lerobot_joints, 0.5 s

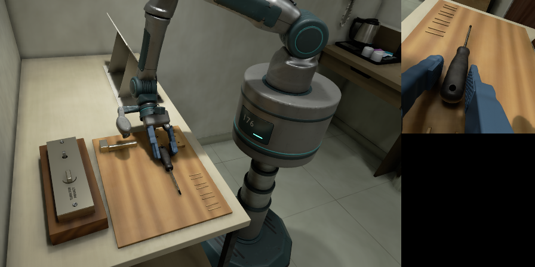R joints 37 66 103 62 59 12, 481 -108 31, 22 79 -58, 96 -28 -1, 41. Torso joints 302. Base. Camera 881 483 658, -56 -58 -59, -77 63 11
{"j1.pos": 37.5, "j2.pos": 66.1, "j3.pos": 103.1, "j4.pos": 62.2, "j5.pos": 59.2, "j6.pos": 11.8, "grip.pos": 45, "t1.pos": 302.4, "forward.pos": 0.0, "left.pos": 0.0, "turn_left.pos": 0.0}

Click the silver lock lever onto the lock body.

{"j1.pos": 37.4, "j2.pos": 64.0, "j3.pos": 104.6, "j4.pos": 62.3, "j5.pos": 59.2, "j6.pos": 11.9, "grip.pos": 49, "t1.pos": 302.5, "forward.pos": 0.0, "left.pos": 0.1, "turn_left.pos": 0.0}
